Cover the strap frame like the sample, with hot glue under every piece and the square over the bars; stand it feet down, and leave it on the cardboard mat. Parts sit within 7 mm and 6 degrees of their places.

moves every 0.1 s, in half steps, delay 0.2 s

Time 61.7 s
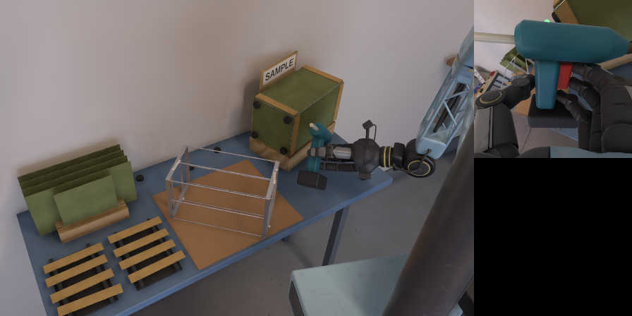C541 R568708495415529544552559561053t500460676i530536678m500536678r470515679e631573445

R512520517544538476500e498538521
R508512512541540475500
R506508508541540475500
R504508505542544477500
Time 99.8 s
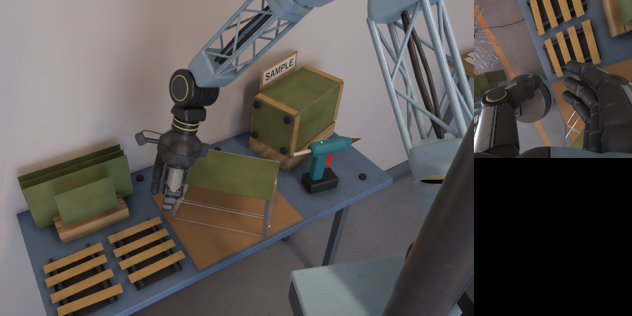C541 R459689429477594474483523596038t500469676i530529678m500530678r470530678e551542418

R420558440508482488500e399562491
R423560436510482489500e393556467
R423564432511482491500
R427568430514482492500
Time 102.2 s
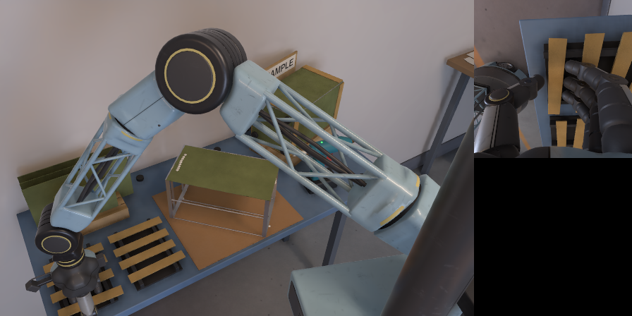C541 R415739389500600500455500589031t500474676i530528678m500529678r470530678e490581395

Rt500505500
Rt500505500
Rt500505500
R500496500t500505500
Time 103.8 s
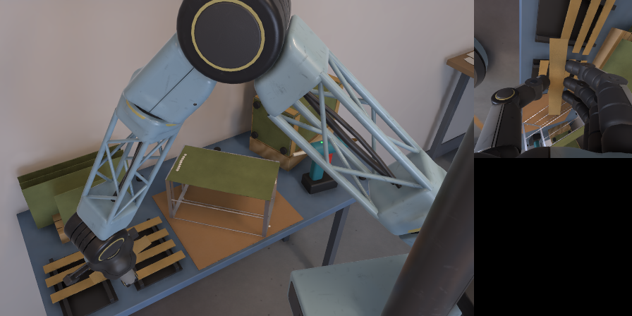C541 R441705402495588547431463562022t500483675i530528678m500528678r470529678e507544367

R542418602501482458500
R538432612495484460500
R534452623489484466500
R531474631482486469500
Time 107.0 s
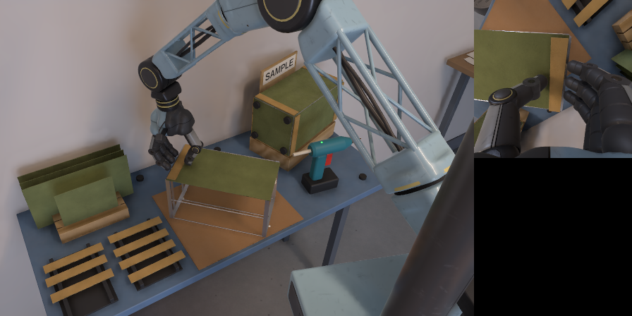C541 R465700480512599497404512524032t500477676i530532678m500532678r470533678e529562424

Rm500498500r500498500
Ri500497500m500497500r500497500
Rt500499500i500497500m500497500r500497500
Rm500497500r500497500
R500496500t500498500i500499500m500499500
R500478500
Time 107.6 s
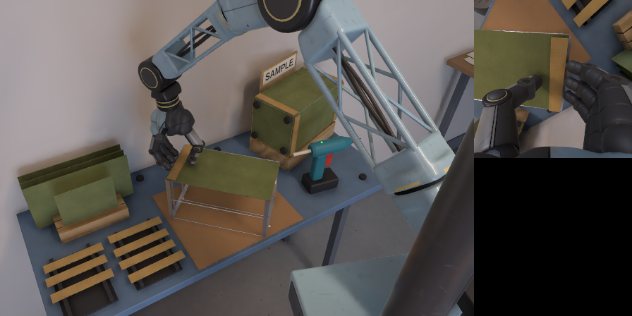C541 R464700480512599497404512524037t500470676i530529678m500530678r470530678e529562424

R503458497498506501500t500498500i500502500m500501500r500501500
R516442486495528504500t500495500i500505500m500505500r500505500
R533432476492550506500t500492500i500509500m500508500r500508500
R553422467492556510500t500489500i500511500m500511500r500510500
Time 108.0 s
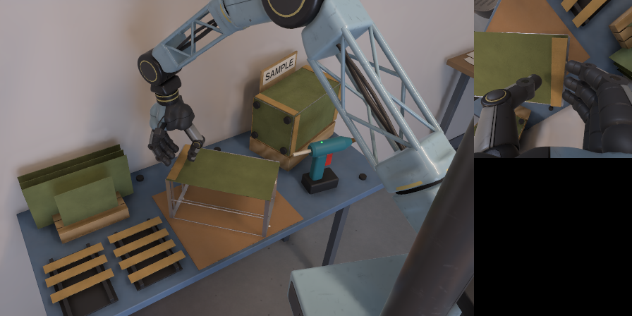C541 R466693479510599495406511532040t500467676i530531678m500531678r470531678e532557422

R568416461493550514500t500488500i500511500m500511500r500511500
R580416459495544518500i500508500m500508500
R586418463495540518500m500505500
R594422471496538520500
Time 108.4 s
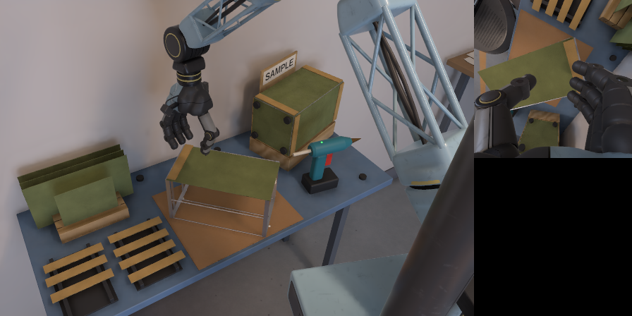C541 R476678472499599489421506562061t500457676i530541678m500542678r470541678e543544416

R599424477495536522500
R606428483495534524500r500501500
R610436490495532524500e583448425
R609444494495532524500
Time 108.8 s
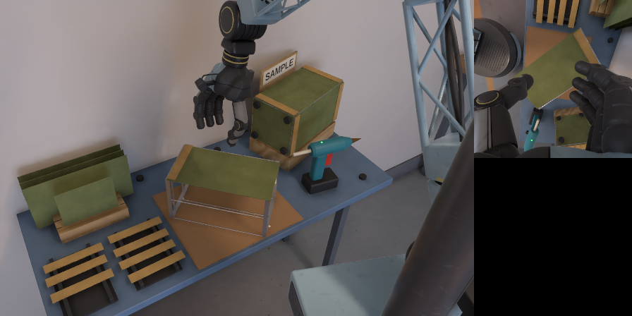C541 R496661467480598490441497581068t500453676i530544678m500545678r470544678e565527402

R608454502495532524500
R610464510496530526500
R610476516497530528500
R612488520495534528500
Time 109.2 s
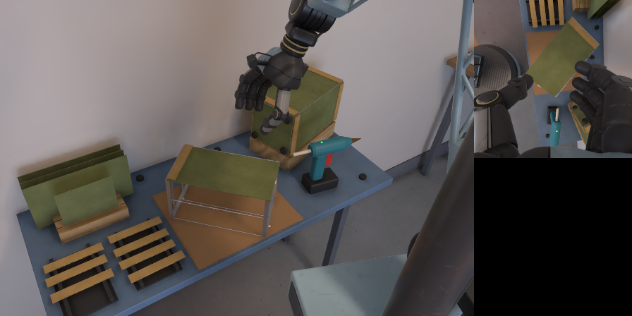C541 R522648467458591496467489594068t500453676i530544678m500545678r470545678e585516383

R615498522496536530500
R618516528497538532500
R619538530498540534500
R613562532499542536500
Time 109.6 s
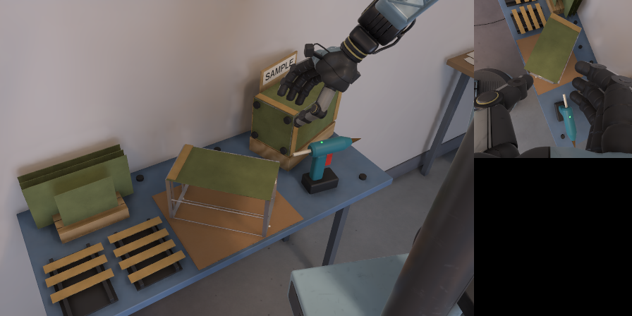C541 R544647471441581506491486599068t500453676i530544678m500545678r470545678e592515380

R605580529499544536500
R585590523501542530500
R565592517501538526500
R548590509502534523500
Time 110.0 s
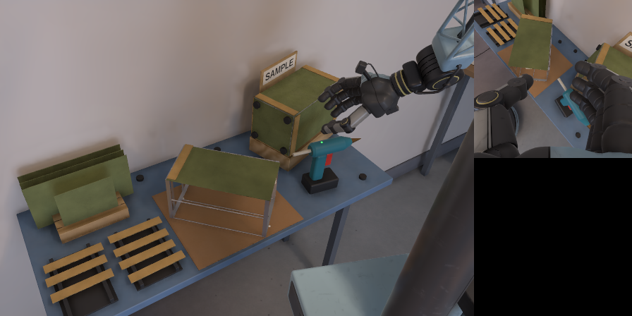C541 R569663479427562529529491595068t500453676i530545678m500545678r470545678e610523397

R537590505504532518500
R529588502506530517500
R522584499506528517500
R514578498505526515500
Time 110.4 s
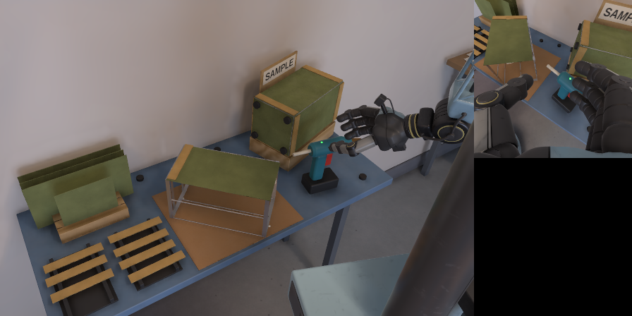C541 R578682481427549548552495585068t500453676i530545678m500545678r470545678e626537414

R509572496506526513500
R506570495508526512500
R506568495509526511500
R503562497509524511500
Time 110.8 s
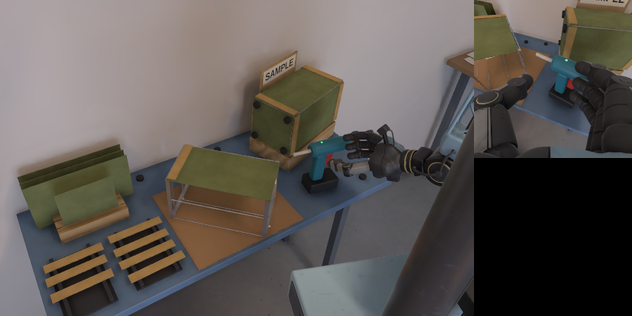C541 R581698481433539563568498573068t500453676i530545678m500545678r470545678e639556429

R498556495509524511500
R498554495512524512500
R498552495514524511500
R497544499514526511500
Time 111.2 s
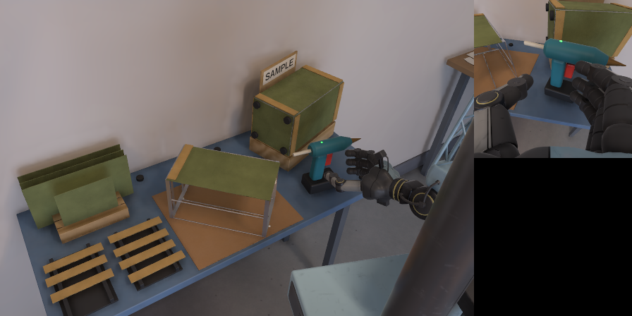C541 R582711480443528577580499560068t500453676i530545678m500545678r470545678e648579441

R492534501516526510500
R490530502519528509500
R493528503519528509500
R495518502512518508500
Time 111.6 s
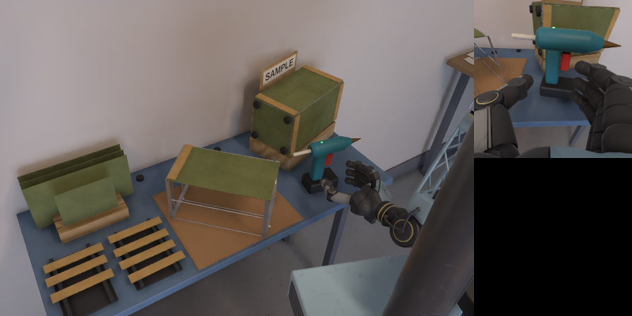C541 R581719481458515589590499543068t500453676i530545678m500545678r470545678e654605448

hold
hold
R500500500
hold
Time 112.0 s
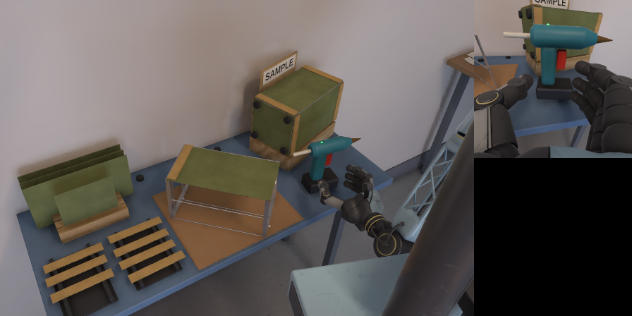C541 R581721481465509593594500535068t500453676i530545678m500545678r470545678e655616450

hold
R491502528
R482506557
R474506569500502500500
R477506565
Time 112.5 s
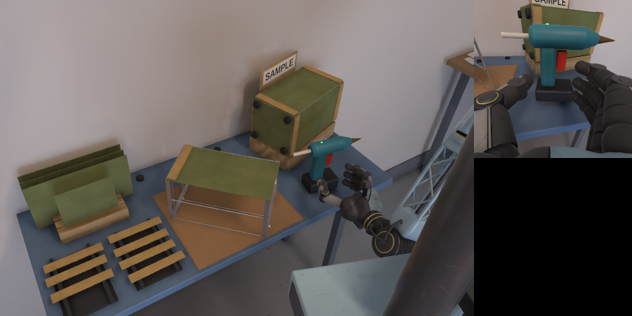C541 R579721485465508593594500535068t500453676i530545678m500545678r470545678e655616450

R480504553
R485504540
R490502526
R493500514
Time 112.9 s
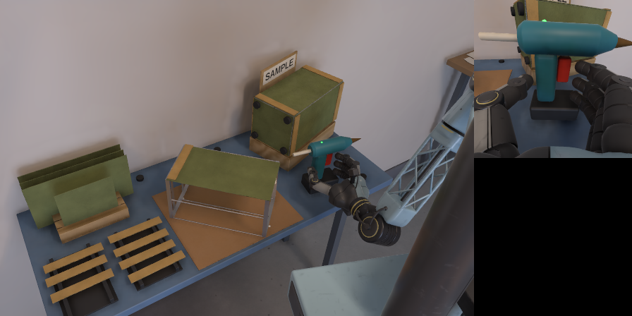C541 R574723499466508594594500535068t500453676i530545678m500545678r470545678e649614453

hold
hold
Rt500502500i500498500m500498500r500498500
Rt500505500i500495500m500495500r500495500
hold
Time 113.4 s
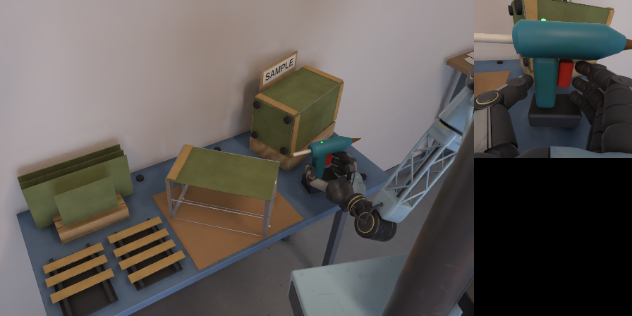C541 R573723501466508593594500535068t500453676i530544678m500545678r470545678e648614454

Rt500505500i500495500m500495500r500495500
Rt500501500i500495500m500495500r500495500
Ri500495500m500495500r500495500
Ri500500499m500500499r500495500
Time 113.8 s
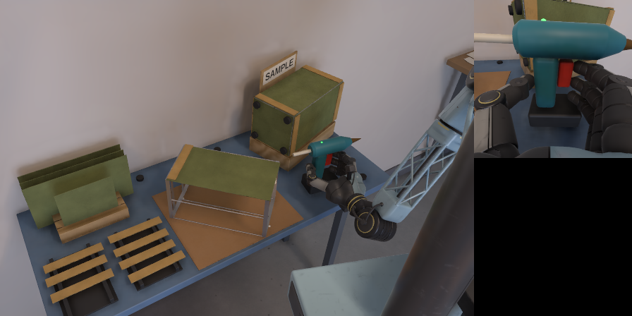C541 R573723501466509593594500535060t500457676i530540678m500540678r470540678e648614454

Ri500501500m500501500r500495500
Rr500495500
R500500500r500495500
Rr500495500
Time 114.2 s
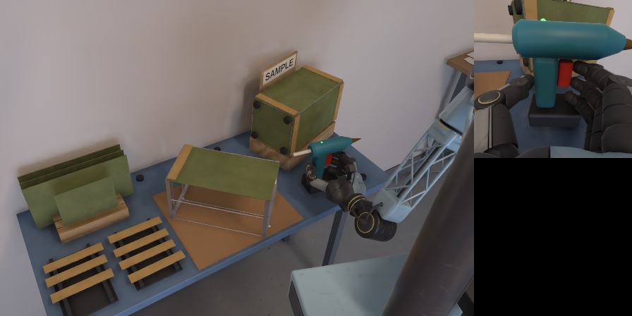C541 R573723501466509593594500535061t500456676i530540678m500540678r470533678e648614454

Rr500495500
Rr500495500
Rr500495500
Rr500496500
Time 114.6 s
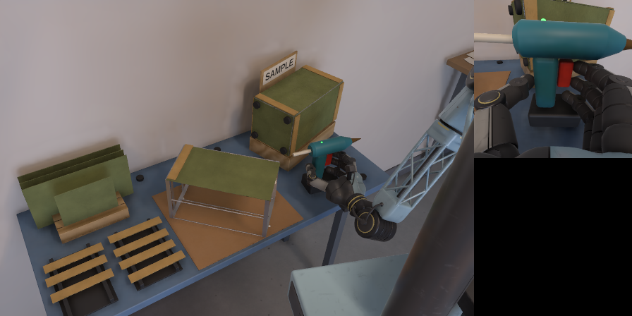C541 R573723501466509593594500535061t500456676i530540678m500540678r470528678e648614454

Rr500496500
Rr500496500
Rr500496500
Rr500496500
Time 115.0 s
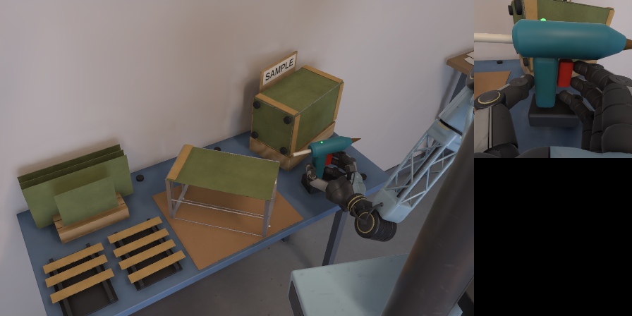C541 R573723501466509593594500535061t500456676i530540678m500540678r470522678e648614454

Rr500496500
Rr500496500
Rr500496500
Rr500495500
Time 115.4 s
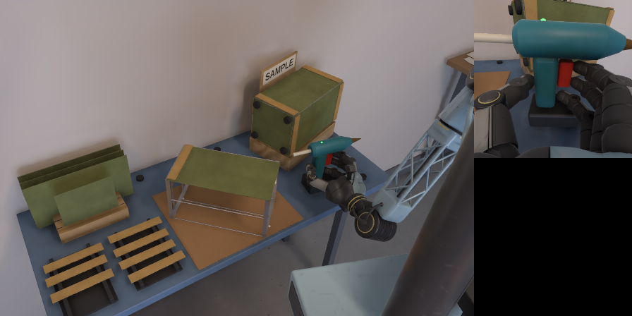C541 R573723501466509593594500535061t500456676i530540678m500540678r470518678e648614454

Rr500495500
Rt500502500i500499500m500499500r500500499
Rt500506499i500497499m500497499r500499499
Rt500510498i500495499m500495499r500497498
Rt500511498i500495499m500495499r500495498
Ri500495499m500495499
Ri500495499r500494498
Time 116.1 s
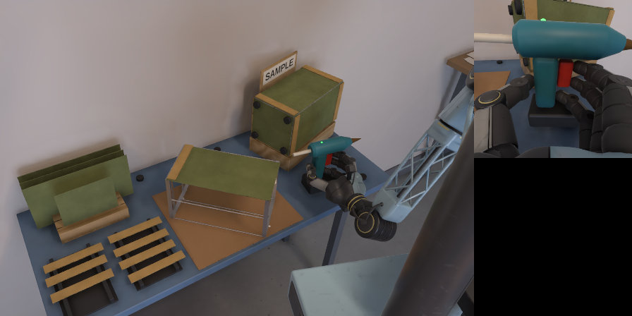C541 R573723501466509593594500535057t500458676i530539678m500539678r470515678e648614454

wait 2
R500484500
R501470497501496502500
R508462490504480509500e503454488
R516462477506462517500e517454479
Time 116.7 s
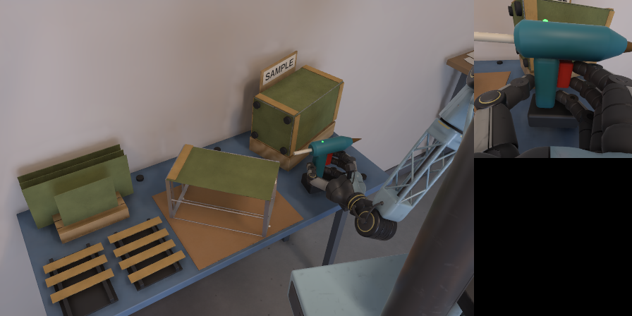C541 R573721501465509593594500535056t500459676i530538678m500538677r470515677e648613453

R524470461499452522500
R533480441489448520500
R536482424480446518500
R539478416472448515500
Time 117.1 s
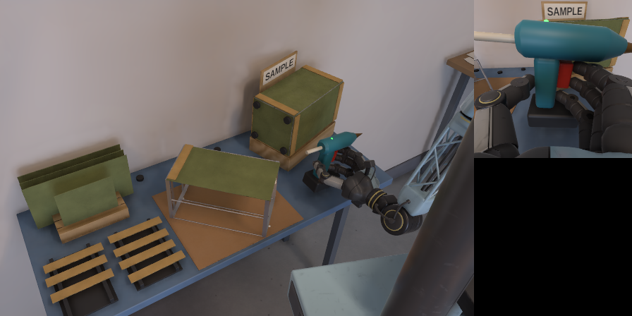C541 R578714492437503577577514562056t500459676i530538678m500538677r470515677e653601447

R535470416464452512500e493422470
R527460418458454510500e474414477
R510446425454456510500e458412480
R500438432451458509500
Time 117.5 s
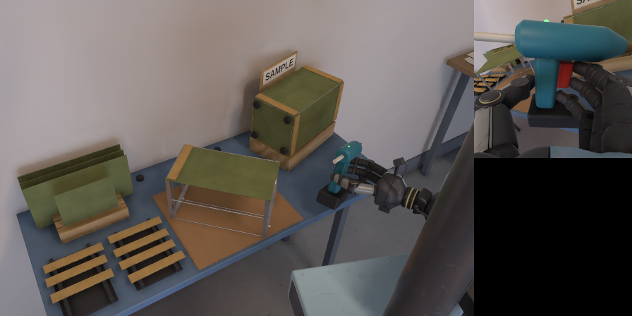C541 R584709474413512549549539578056t500459676i530538678m500538677r470515678e653585441

R485430439450462507500
R471422445449464508500
R454416451447466509500
R436414456446468507500
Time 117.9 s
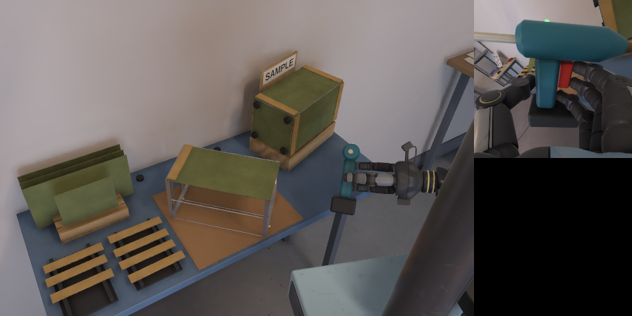C541 R582695460403519518526568568055t500460676i530539678m500538678r470516678e641567436

R419416462446470507500e409442493
R405420469447474509500e411456496
R393428476449478508500
R387438479450480507500i500494500m500495500r500492498
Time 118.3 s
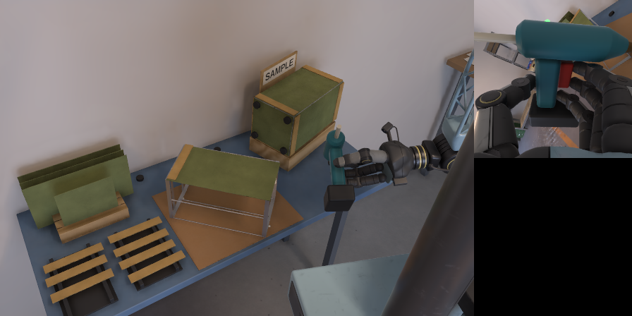C541 R565677451402516490511591539055t500460676i530539678m500538678r470517678e623554434

R388452480455484507500
R395468486460488505500
R413484491465492505500i500494499r500491497
R433500493469494503500
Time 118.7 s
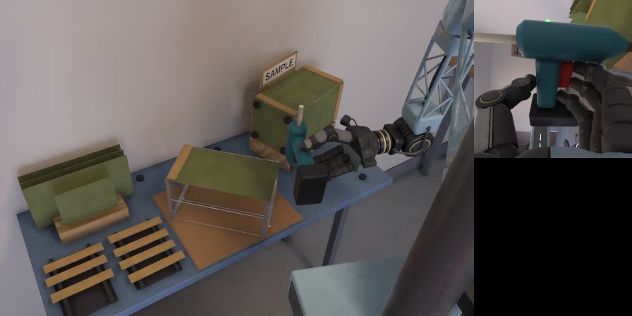C541 R541667447404506474504600508054t500461675i530539678m500538678r470517679e608550435

R462508498479498503500
R487504499492500501500
R500498500
hold
